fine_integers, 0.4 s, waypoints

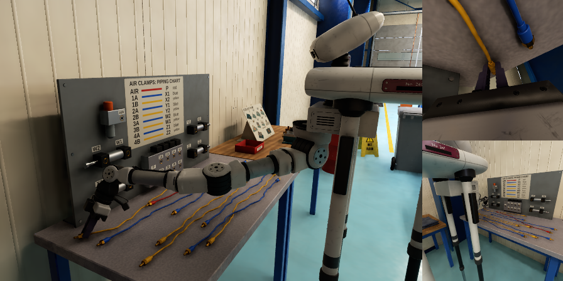R 876 477 882, 25 44 -86, -86 52 2, 13. Base. Camera 63 1070 1443, 46 -85 -24, -88 -48 1
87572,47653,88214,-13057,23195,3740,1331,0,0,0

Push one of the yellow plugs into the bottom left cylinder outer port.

78393,47619,101039,-10469,24420,2969,44,-3,-10,-2
